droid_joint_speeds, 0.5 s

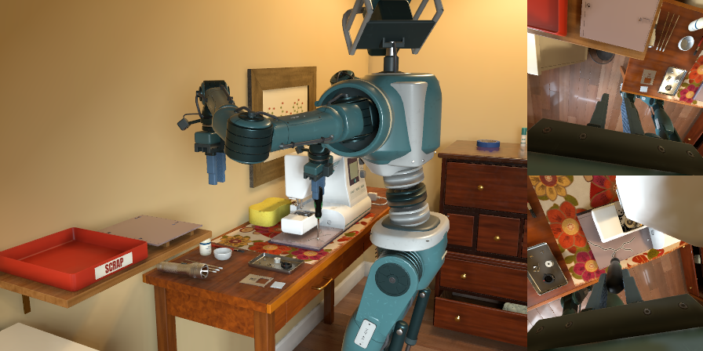R joints 103 35 -125 134 -106 78 -73, 310 -175 953, 11 -24 -96, -12 -97 22, 25. L joints 79 76 -66 123 95 -103 46, 357 329 1098, 0 0 -100, -1 -100 0, 23. Torso joints 471. Base. Camera -393 1389 1382, 49 -85 -21, -87 -50 -2

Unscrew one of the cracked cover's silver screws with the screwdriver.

[0.10, -0.08, -0.10, 0.01, 0.03, -0.10, -2.01, 1.00, 0.00, 0.00, 0.00, 0.00, 0.00, 0.00, 0.00, 0.79, 0.000, 0.000, 0.000, 0.000]
